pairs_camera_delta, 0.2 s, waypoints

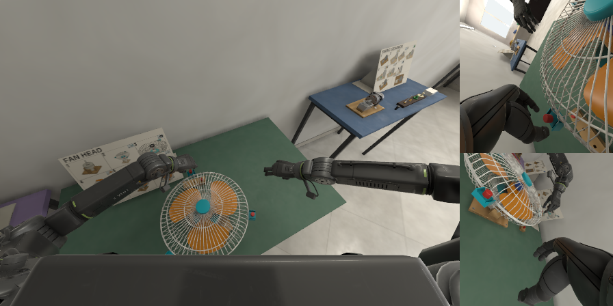R 191 94 643, -2 29 96, -97 -25 6, 61, tips 13 3 105, 20 76 106, 6 76 105, -8 34 55, -18 33 50. L -178 71 671, -13 31 94, -90 35 -24, 18, tips 12 -18 105, 13 -61 106, 5 -36 62, -8 -34 55, -18 -33 50. Base. Head 0 54. Camera 789, 0 -58 -81

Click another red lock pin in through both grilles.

R: position x=+0 y=+0 z=+0 grip=+1 thumb thumb_x=+0 thumb_y=+0 thumb_z=+0 index index_x=+0 index_y=+0 index_z=+0 middle middle_x=+0 middle_y=+0 middle_z=+0 ring ring_x=+0 ring_y=+0 ring_z=+0 little little_x=+0 little_y=+0 little_z=+0 | L: position x=+1 y=+7 z=+10 grip=-1 thumb thumb_x=+0 thumb_y=+0 thumb_z=+0 index index_x=+0 index_y=+0 index_z=+0 middle middle_x=+0 middle_y=+0 middle_z=+0 ring ring_x=+0 ring_y=+0 ring_z=+0 little little_x=+0 little_y=+0 little_z=+0 | base forward=+0 left=+0 turn_left=+0.0 | head pan=+0.2 tilt=+0.1
